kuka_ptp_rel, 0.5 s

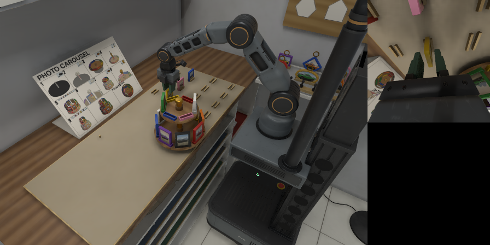R joints -11 35 86 0 59 101, 566 99 73, 0 0 -100, -100 0 0, 27. Torso joints 443. Base. Camera -45 863 770, 41 -60 -69, -83 -56 -1

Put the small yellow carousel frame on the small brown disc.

PTP_REL {A1 -0.03, A2 0.71, A3 0.50, A4 -0.01, A5 -1.22, A6 -0.04}
GRIP(0.1)
